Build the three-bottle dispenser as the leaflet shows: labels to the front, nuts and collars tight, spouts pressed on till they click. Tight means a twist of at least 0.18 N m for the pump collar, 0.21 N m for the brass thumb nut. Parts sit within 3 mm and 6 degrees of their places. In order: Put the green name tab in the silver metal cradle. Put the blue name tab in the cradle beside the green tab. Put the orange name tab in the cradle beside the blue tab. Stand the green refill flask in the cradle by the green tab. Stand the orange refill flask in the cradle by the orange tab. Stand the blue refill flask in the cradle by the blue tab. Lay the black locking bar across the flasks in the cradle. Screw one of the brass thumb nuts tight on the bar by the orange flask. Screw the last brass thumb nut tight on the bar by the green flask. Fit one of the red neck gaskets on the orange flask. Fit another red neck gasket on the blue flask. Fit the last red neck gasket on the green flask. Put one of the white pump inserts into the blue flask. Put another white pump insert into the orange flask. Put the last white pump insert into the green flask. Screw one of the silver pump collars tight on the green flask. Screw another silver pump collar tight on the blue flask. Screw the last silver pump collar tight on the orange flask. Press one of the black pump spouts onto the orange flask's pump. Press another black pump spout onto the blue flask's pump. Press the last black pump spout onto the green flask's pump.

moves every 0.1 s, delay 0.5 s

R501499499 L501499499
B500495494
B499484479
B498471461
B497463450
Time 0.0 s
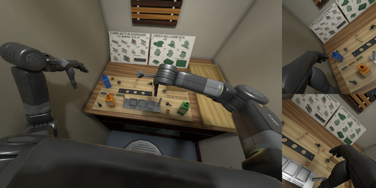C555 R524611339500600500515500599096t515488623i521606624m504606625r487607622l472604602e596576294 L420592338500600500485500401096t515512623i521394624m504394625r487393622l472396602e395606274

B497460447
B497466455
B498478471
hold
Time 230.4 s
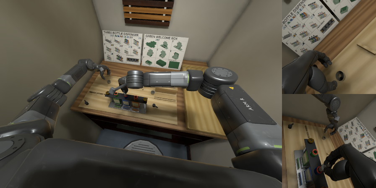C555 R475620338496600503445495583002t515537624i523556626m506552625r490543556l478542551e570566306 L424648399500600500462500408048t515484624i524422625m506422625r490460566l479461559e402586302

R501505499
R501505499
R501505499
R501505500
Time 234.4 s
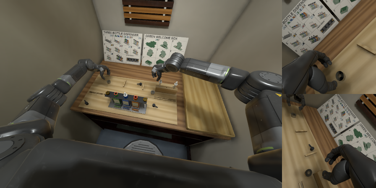C555 R533622371500600500460500592025t515527624i524567626m506566625r490540566l479540559e600562295 L424648399500600500462500408048t515484624i524422625m506422625r490460566l479461559e402586302

hold
hold
R501507499
R502515499
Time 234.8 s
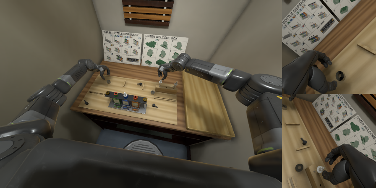C555 R540626374500600500462500592025t515527624i524567626m506566625r490540566l479540559e601563294 L424648399500600500462500408048t515484624i524422625m506422625r490460566l479461559e402586301

R501519498
R501517499
R500513499
R500509499t500503500i500497500m500498500
Rt500505500i500494500m500495500
R501501499t500505500
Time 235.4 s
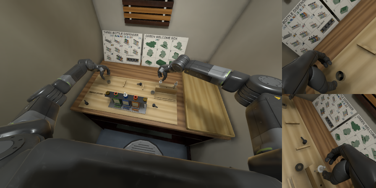C555 R540630374500600500462500593025t515527624i524567626m506566625r490540566l479540559e600566294 L424648399500600500462500408048t515484624i524422625m506422625r490460566l479461559e402586302

Rt500505500i500494500m500495500
Rt500504500i500494500m500495500
Rt500504500i500494500m500495500
Rt500504500i500494500m500495500
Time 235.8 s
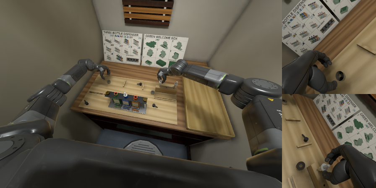C555 R540636374500600500462500592022t515528624i524565626m506565625r490540566l479540559e599568294 L424648399500600500462500408048t515484624i524422625m506422625r490460566l479461559e402586302

Rt500501500i500495500m500495500
Ri500499499m500495500
Rt501507498i499496498m500498499r500500499
Rt501514496i498495498m499498498r500500497l500500498
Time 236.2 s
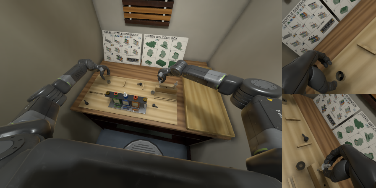C555 R540636374500600500462500592009t515534624i524557626m506559625r490540566l479540559e599568294 L424648399500600500462500408048t515484624i524422625m506422625r490460566l479461559e402586302

hold
R501493498t501511497i498494498m500496498r500500497l501500497
R501482498r500500497
R500468499i499493497m500495497l501501498
